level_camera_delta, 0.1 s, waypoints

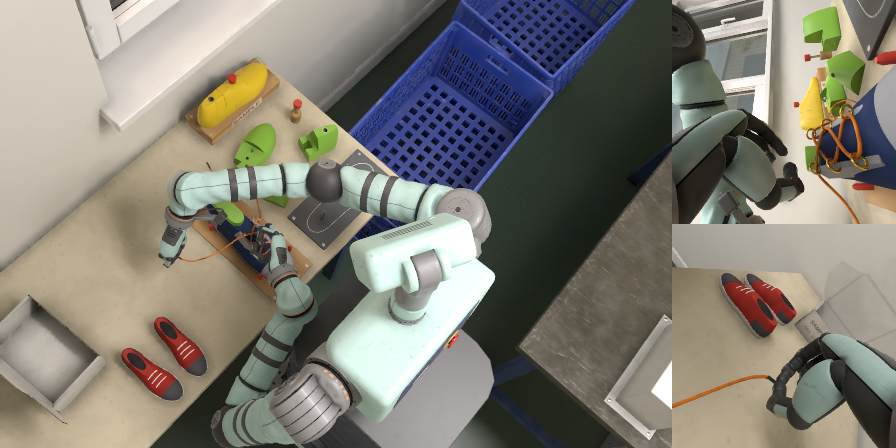R -173 1543 496, 0 100 0, -51 0 -86, 0, tips 15 32 91, 16 43 92, 6 38 53. L 1 1516 538, -74 50 45, -25 42 -87, 4, tips 15 -27 91, 15 -51 92, 6 -37 63. Base. Camera 2436, 12 93 36, 99 -12 0

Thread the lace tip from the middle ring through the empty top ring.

R501535500502496504501t501515490i503486488m500500500 L500500500500500500501t500499500i500500500m500500500 B500500500
